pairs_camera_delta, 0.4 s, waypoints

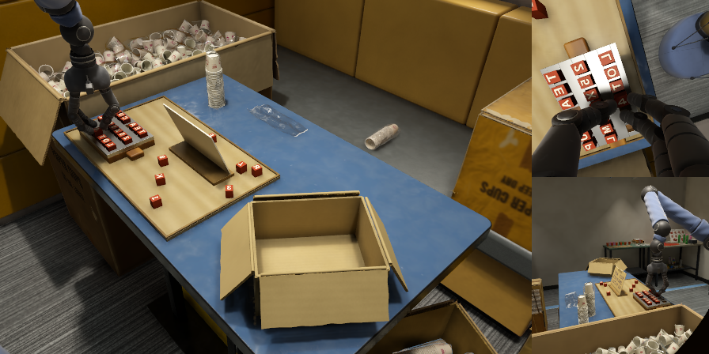R -468 -147 1256, -4 80 60, -95 16 -28, 9, tips 0 -17 176, 15 20 178, -15 10 176. Base. Camera 1492, 0 -78 -62

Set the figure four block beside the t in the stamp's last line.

position x=+0 y=+5 z=+4 grip=-9 thumb thumb_x=+0 thumb_y=+6 thumb_z=-3 index index_x=+0 index_y=-11 index_z=-3 middle middle_x=+0 middle_y=+1 middle_z=+0
